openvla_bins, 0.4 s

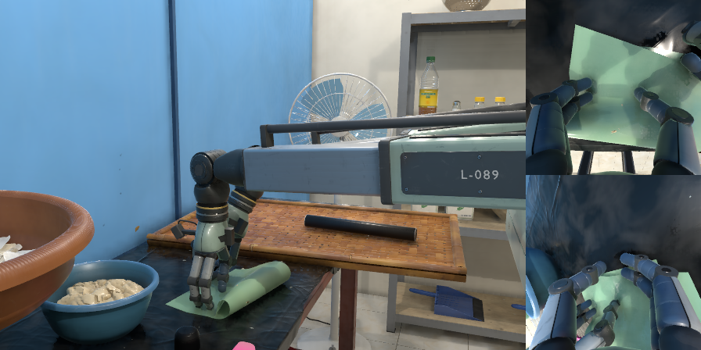R -123 199 1058, -48 88 -4, 66 40 64, 20, tips 0 -19 146, 12 18 146, -12 18 146. L -95 226 958, 0 98 19, 35 -18 92, 59, tips 0 38 146, 12 -38 146, -12 -38 146. Camera 415, 0 -98 -18

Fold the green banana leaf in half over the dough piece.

128 128 128 128 128 128 64 128 128 128 128 128 128 128 128 128 129 128 128 128 116 126 125 128 129 128 128 127 128 128 128 128
